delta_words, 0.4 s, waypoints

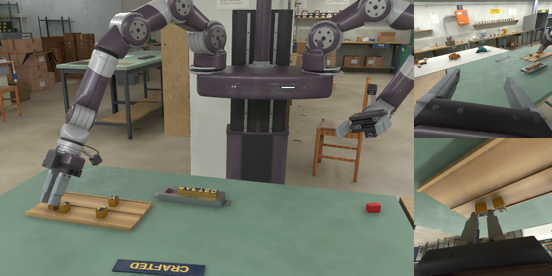R -397 424 813, -28 84 -47, 85 0 -53, 21. L 411 279 928, -63 7 -77, -72 31 62, 94. Base. Camera 1312, 0 31 95, 100 0 0

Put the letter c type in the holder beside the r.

R right 10 up 27 away 2 cw 3 close 21 L right 0 B500500500
